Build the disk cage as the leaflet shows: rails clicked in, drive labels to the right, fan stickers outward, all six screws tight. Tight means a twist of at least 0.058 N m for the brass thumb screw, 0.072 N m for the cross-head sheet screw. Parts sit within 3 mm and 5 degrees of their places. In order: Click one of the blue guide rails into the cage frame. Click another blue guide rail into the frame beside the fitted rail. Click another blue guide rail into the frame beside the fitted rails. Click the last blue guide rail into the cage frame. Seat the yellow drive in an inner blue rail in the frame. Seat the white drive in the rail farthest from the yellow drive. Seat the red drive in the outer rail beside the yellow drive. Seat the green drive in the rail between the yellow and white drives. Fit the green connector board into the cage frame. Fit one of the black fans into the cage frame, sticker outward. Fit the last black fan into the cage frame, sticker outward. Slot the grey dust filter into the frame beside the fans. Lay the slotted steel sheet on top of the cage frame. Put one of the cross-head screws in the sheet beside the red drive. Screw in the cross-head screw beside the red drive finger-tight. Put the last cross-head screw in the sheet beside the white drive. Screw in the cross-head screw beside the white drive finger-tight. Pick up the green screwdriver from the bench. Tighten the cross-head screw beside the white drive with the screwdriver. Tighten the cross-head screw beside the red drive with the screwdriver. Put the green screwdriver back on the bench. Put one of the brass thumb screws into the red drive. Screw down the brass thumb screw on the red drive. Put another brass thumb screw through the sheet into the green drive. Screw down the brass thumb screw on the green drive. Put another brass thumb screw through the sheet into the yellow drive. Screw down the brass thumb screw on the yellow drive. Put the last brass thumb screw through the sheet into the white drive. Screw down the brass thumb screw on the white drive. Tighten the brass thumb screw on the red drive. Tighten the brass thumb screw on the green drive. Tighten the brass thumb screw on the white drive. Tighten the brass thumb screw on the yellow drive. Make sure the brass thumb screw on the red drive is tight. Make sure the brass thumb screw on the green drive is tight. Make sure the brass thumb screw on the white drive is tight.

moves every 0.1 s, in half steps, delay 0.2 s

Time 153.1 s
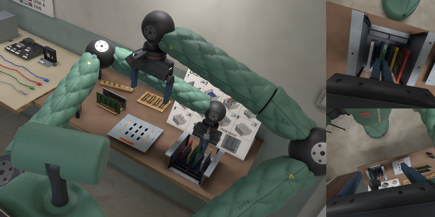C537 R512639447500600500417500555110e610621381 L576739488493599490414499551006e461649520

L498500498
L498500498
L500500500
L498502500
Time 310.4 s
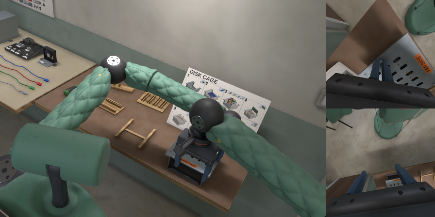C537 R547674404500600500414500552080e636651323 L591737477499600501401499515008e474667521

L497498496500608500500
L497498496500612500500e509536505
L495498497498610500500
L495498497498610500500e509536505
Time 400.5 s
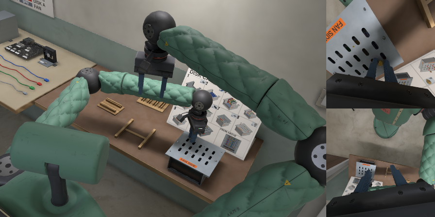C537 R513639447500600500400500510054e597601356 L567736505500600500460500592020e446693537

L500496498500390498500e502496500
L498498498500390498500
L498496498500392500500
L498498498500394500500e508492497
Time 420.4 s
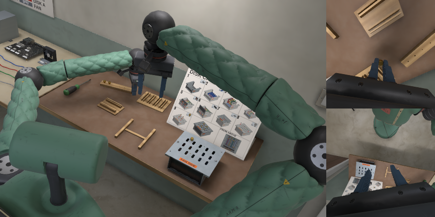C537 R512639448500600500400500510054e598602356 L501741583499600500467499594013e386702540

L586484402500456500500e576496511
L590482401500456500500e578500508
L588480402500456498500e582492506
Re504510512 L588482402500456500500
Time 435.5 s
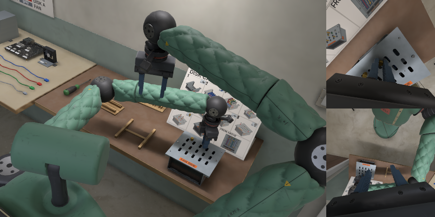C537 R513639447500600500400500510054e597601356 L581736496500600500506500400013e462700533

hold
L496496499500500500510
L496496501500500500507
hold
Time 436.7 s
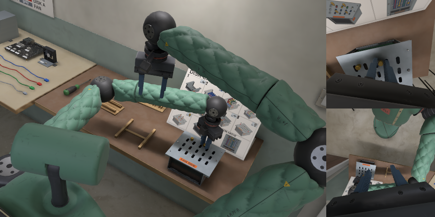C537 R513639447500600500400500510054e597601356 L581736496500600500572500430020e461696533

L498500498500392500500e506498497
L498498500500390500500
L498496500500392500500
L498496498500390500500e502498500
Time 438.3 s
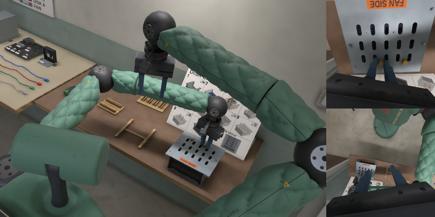C537 R513639447500600500400500510054e597601356 L581736496499600500417500555020e460685532

L496498501500392498500e504492497
L498496500500390500500
L498496498500392500500
L496498499500398500500e502492498
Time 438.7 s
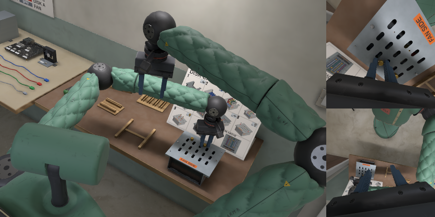C537 R513639447500600500400500510054e597601356 L581735497500600500403500476020e460681531

L496496499500434500500
L498496498500476500500
hold
hold
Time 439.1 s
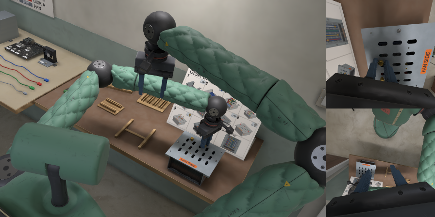C537 R513639447500600500400500510054e597601356 L581736497500600500427500432020e460679531

L496496501500500500480
hold
L498496498
hold
L498498498500506498500
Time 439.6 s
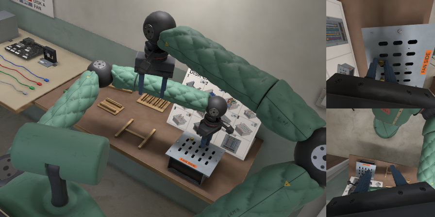C537 R513639447500600500400500510054e597601356 L581735497500600500427500432013e460679531

L498498498500542498500
L498498498500584500500e506518501
L498498500500602500500
L498498498500606500500
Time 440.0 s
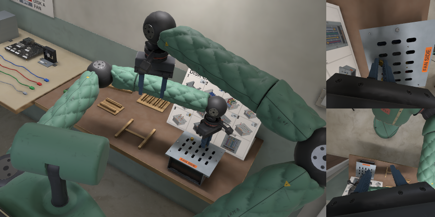C537 R513639447500600500400500510054e597601356 L581736497500600500413500451013e460680531

L498498498500608500500e508524501
L498498498500610500500
L498498498500606500500
L498498498500610500500e508522501
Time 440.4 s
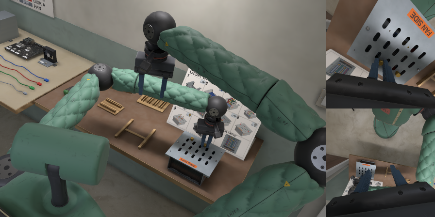C537 R513639447500600500400500510054e597601356 L581735497500600500405500530013e460684532

L498498498500608500500
L498498498500608500500e504520501
L496498499500608500500
L496498499500610500500e508516499
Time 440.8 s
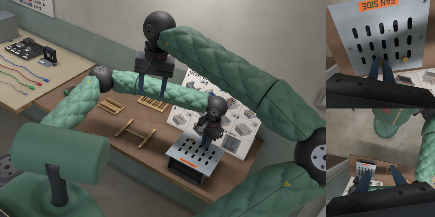C537 R513639447500600500400500510054e597601356 L581736496500600500458500591013e461687532

L498496498500610500500
L498496498500606500500
L496496499500608500500e502518502
L496498499500610500500
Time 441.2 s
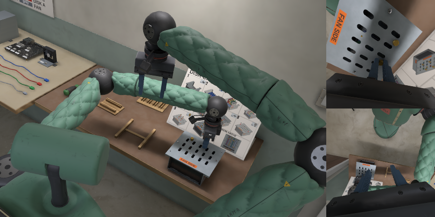C537 R513639447500600500400500510054e597601356 L581736496499600500538500592013e461690532

L496498499500610500500e506514499
L496496501500606500500
L498496500500608500500e504514499
L498496500500608500500
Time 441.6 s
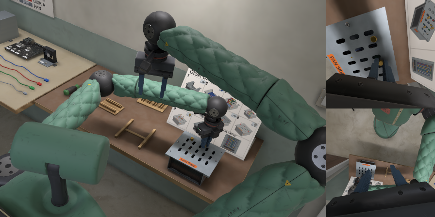C537 R513639447500600500400500510054e597601356 L581736496500600500594500534013e461692532

L496496499500608500500
L496496501500608500500e504512499
L496496501500610500500
L498496500500606500500e504512499
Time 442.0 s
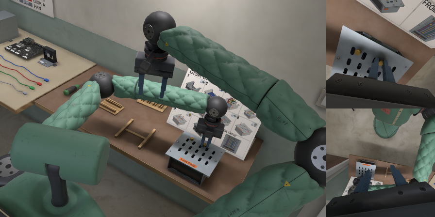C537 R513639447500600500400500510054e597601356 L581736496500600500588500453013e461694533

L498496500500610500500
L498496500500604500500
L498496498500564500500e502510500
L498496498500526500500
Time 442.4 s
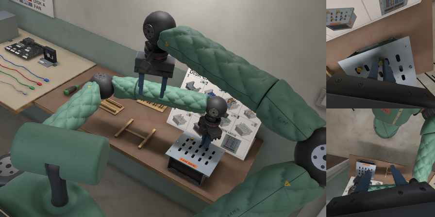C537 R513639447500600500400500510054e597601357 L581736496500600500525500403013e461696533

hold
hold
L498496500500498500510
L498496500500498500507
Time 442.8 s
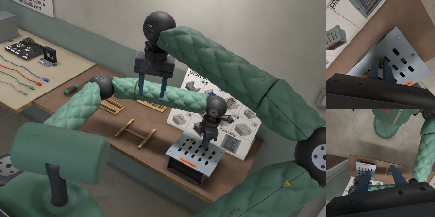C537 R513639447500600500400500510054e597601357 L581736496500600500505500400013e461696533

hold
L496498499
L496498499500496498500
L498498498500460498500
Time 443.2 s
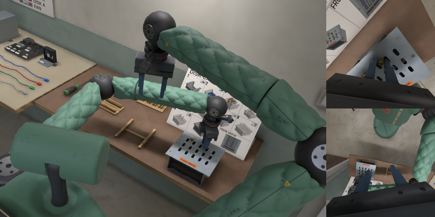C537 R513639447500600500400500510054e597601357 L581735497500600500506500400020e462696533

L498496498500416500500e506498497
L498496498500396500500
L498496498500394500500
L498496498500392500500e502500500
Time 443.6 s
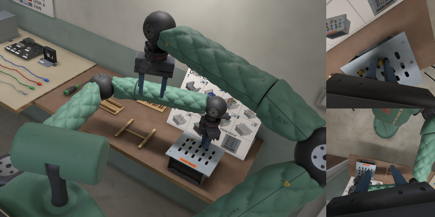C537 R513639447500600500400500510054e597602356 L581736496500600501547500412020e461695533

L498498498500392500500
L498496498500392500500e506492497
L498498498500392500500
L498496500500394500500
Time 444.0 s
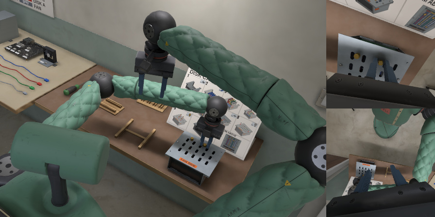C537 R513639447500600500400500510054e597601357 L581736496500600500597500475020e461693532

L498496500500394500500e500500500
L496496501500390500500
L496496499500390500500e504492497
L498498498500392500500
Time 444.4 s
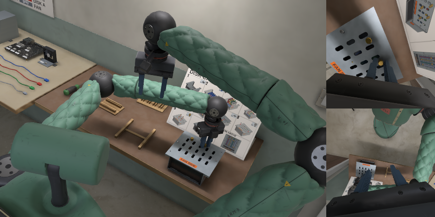C537 R513639447500600500400500510054e597601356 L581736496499600500589501545020e461692532

L500496500500392500500
L498496500500390500500e506492497
L496498501500394500500
L496496501500392500500
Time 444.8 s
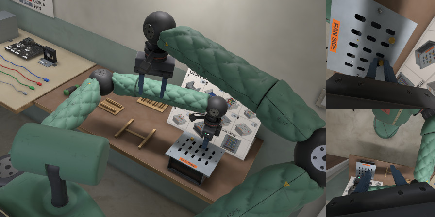C537 R513639447500600500400500510054e597601356 L581736496499600500516500599020e461689532

L498498498500390500500e506494497
L498496498500390500500
L498496500500394500500
L498496500500394498500e504490497
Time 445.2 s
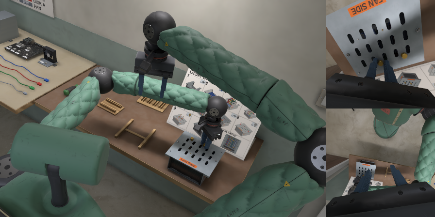C537 R513639447500600500400500510054e597601356 L581736496499600500437500578020e461686532

L496496501502390498500
L496496501500392500500
L496498499500394500500e506496497
L498498498500392500500
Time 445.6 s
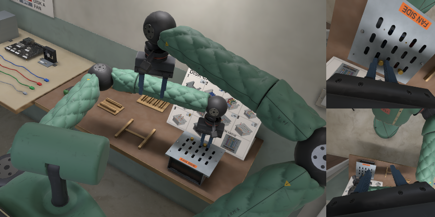C537 R513639447500600500400500510054e597601357 L581735497500600500400500506020e460683532

L498496498500398500500e505486495
L498496498500434500500
L498496498500476498500
L496498501
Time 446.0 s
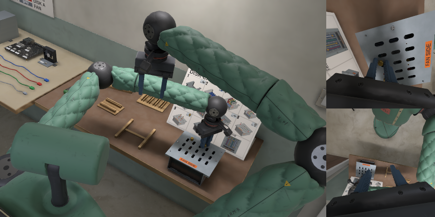C537 R513639447500600500400500510054e597601356 L581736497500600500420500440020e460680531

hold
L498496498500502500480
hold
hold
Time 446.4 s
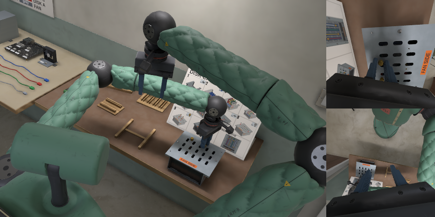C537 R513639447500600500400500510054e597601357 L581736497500600500427500432020e459679531

hold
L496498501500504500500
L496498501500540500500
L498498500500584500500
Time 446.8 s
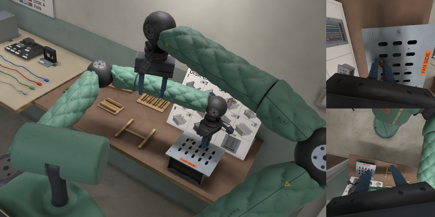C537 R513639447500600500400500510054e597601357 L581736497500600500426500433013e460679531

L498498498500604500500e508522501
L498498498500608500500
L498498498500606500500
L498496498500608500500e508522501
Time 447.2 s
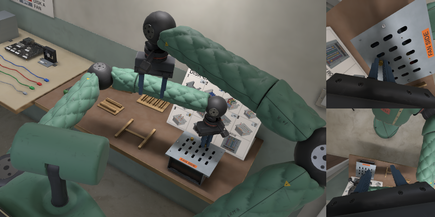C537 R513639447500600500400500510054e597601357 L581736497500600500401500489013e460683532

L498498498500610500500
L498498498500608500500e504522501
L498496498500610500500
L498498498500608500500e504522501
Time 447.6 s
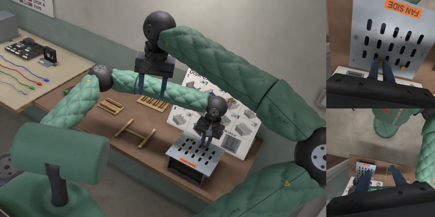C537 R513639447500600500400500510054e597601356 L581736496500600500425500566013e460686532

L498498498500608500500
L498496498500608498500e502518502
L498496498500606498500
L498498498500608500500e506518499
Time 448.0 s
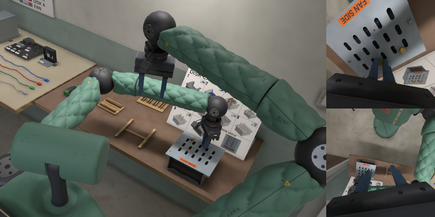C537 R513639447500600500400500510054e598601357 L581736496499600500498500600013e461689532

L498498498500608500500
L498496498500608500500e506516499
L496496499500606500500
L496498499500610498500e500518502
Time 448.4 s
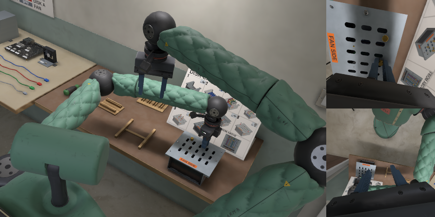C537 R513639447500600500400500510054e597601356 L581736496499600500572500569013e461691532

L496496499498608498500
L496496499500610500500e506514499
L498498498500608500500
L498496498500610500500e504514499
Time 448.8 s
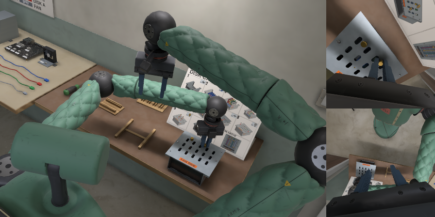C537 R513639447500600500400500510054e597601356 L581736496500600500600500494013e461693533

L496496501500608500500
L496498501500606500500e504514499
L498498500500606500500
L498496500500602500500e504514499
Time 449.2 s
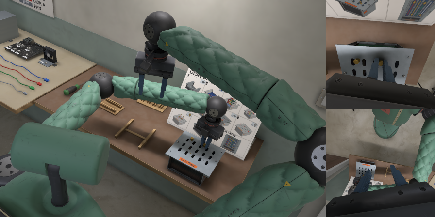C537 R513639447500600500400500510054e597601356 L581736496500600500561500421013e461695533

L498496498500568500500
L496496499500524500500
hold
hold
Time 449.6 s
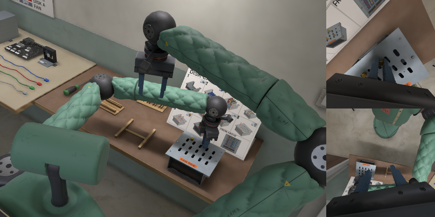C537 R513639447500600500400500510054e597601356 L581736496500600500506500400013e461696533

L498496500500500500510
L498496500500500500507
hold
L498498498
